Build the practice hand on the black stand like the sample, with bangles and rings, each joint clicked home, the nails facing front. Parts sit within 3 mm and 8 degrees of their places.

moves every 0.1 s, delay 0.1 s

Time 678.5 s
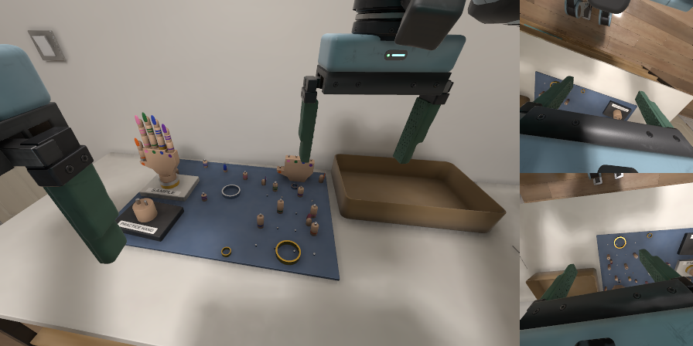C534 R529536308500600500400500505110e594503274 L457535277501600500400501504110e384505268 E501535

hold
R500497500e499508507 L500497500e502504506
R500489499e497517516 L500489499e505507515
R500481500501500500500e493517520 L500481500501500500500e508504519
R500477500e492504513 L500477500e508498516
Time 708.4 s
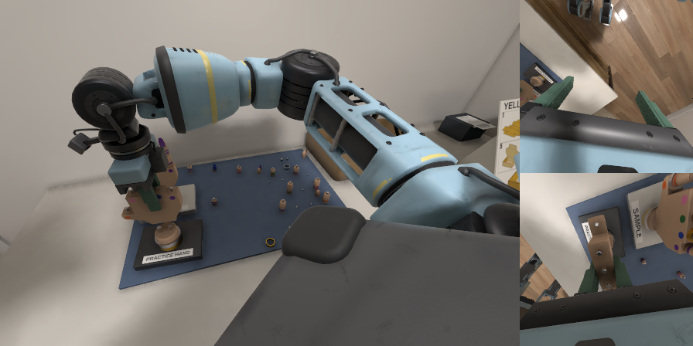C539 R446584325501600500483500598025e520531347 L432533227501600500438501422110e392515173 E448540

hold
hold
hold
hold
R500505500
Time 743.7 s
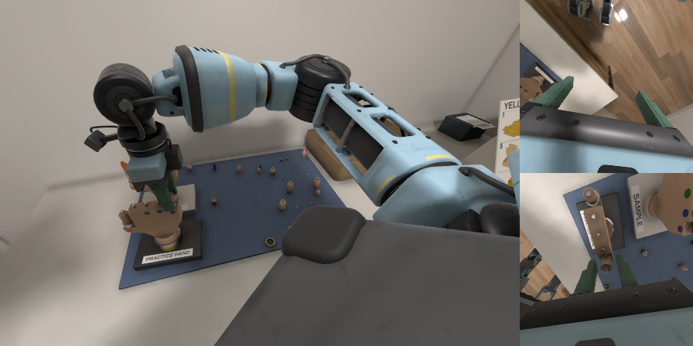C540 R454581326501600500483500599034e527533350 L432533227501600500438501422110e392515172 E448540

R532490513
R543506518
R547516520e551511508
R548522520e554512505
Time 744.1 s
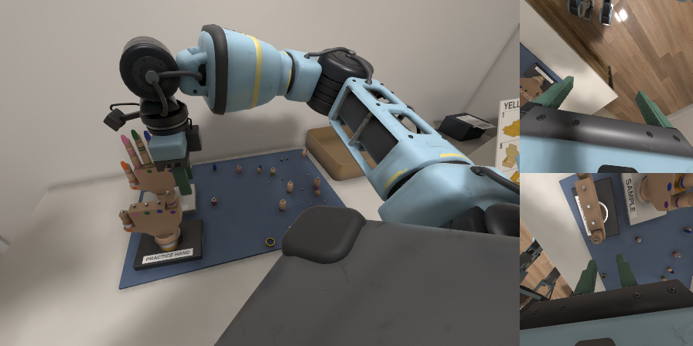C540 R466576331501600500483500599034e539532352 L432533227501600500438501422110e392515173 E448540

R547524519e554513501
R546525519500500500500
R546526519
R546526519
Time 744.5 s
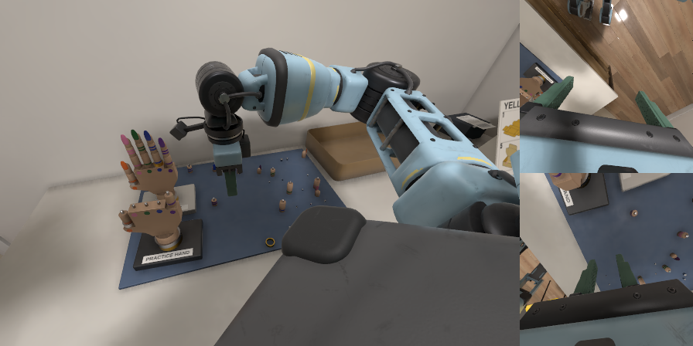C539 R487586339501600500483500599034e562538352 L432533227501600500438501422110e391515173 E448540

R545527519
R543528518500500500500
R540528516
R532526513
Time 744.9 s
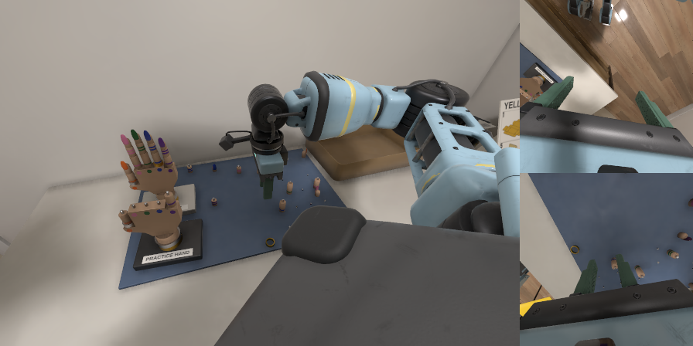C540 R506598346501600500483500599034e583544346 L432533227501600500438501422110e391515173 E448540

R522521509
R511513505
hold
hold
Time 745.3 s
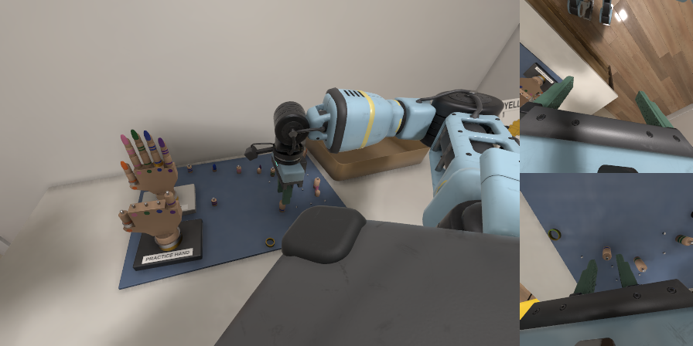C540 R517607350501600500483500599034e593546341 L432533227501600500438501422110e391515173 E448540

hold
R499512500
R499524500
R500526500
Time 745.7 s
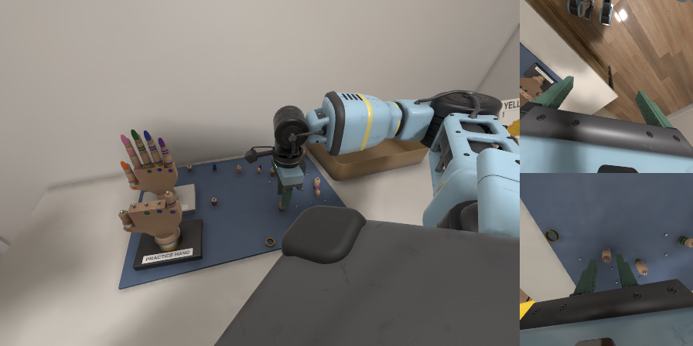C539 R517610350501600500483500599034e593546341 L432533227501600500438501422110e391515173 E448540

R500520500
R500514500500500501500
R500509500
R501504500
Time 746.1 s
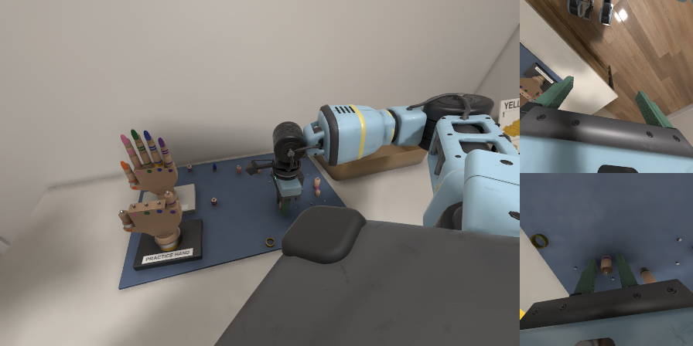C540 R517618350500600500483500599034e592547342 L432533227501600500438501422110e392515173 E448540

hold
hold
R500500500500500500466
hold
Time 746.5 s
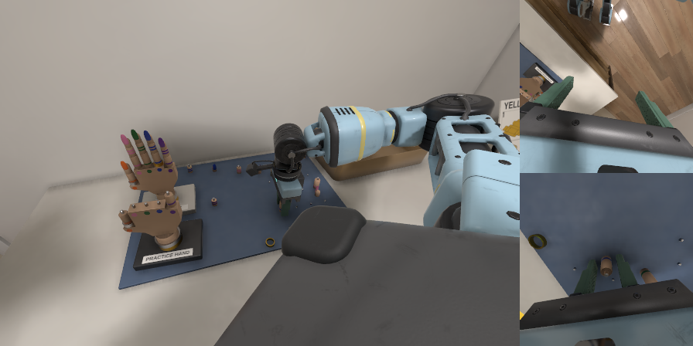C540 R517619350500600500483500599033e592547341 L432533227501600500438501422110e392515173 E448540

hold
hold
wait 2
R498487499
R495472498
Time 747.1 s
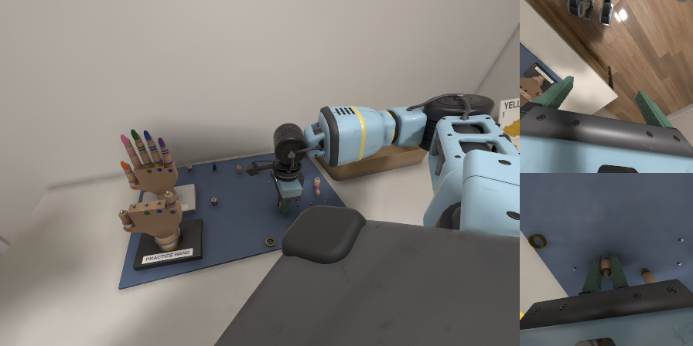C540 R517619350500600500483500599017e592547341 L432533227501600500438501422110e392515173 E448540

R487461495
R479457492
R471457489e472490514
R467460487e465487515 Le499502501
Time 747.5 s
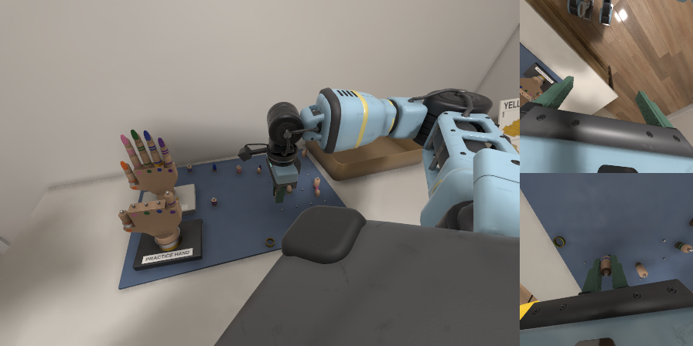C539 R512603349500600500483500599017e589546343 L432533227501600500438501422110e391515173 E448540

R463463485
R461465484
R458467484
R458471483
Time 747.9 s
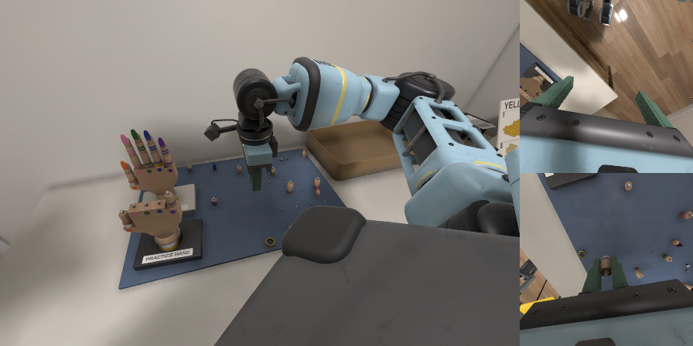C540 R496587343500600500483500599017e572540350 L432533227501600500438501422110e391515173 E448540

R456474482e450482504
R454478482
R453481481
R451485481
